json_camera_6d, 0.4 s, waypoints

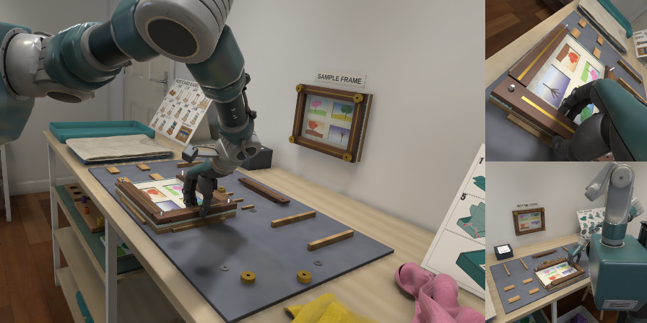R -104 109 830, -11 95 30, -62 -31 72, 28, tips 15 26 124, 24 70 126, 6 69 126, -10 43 56, -22 39 53. Base. Camera 1188, 10 -96 -27
{"arm": {"position": [-0.104, 0.109, 0.830], "rotation": [-0.776, 0.107, -0.621, -0.620, -0.306, 0.722], "gripper": 0.028, "thumb": [0.015, 0.026, 0.124], "index": [0.024, 0.070, 0.126], "middle": [0.006, 0.069, 0.126], "ring": [-0.010, 0.043, 0.056], "little": [-0.022, 0.039, 0.053]}, "base": [0.000, 0.000, 0.000]}

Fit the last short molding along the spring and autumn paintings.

{"arm": {"position": [-0.104, 0.110, 0.830], "rotation": [-0.776, 0.107, -0.621, -0.620, -0.306, 0.722], "gripper": 0.039, "thumb": [0.015, 0.020, 0.124], "index": [0.024, 0.075, 0.126], "middle": [0.006, 0.075, 0.125], "ring": [-0.010, 0.041, 0.060], "little": [-0.021, 0.039, 0.056]}, "base": [0.000, 0.000, 0.000]}
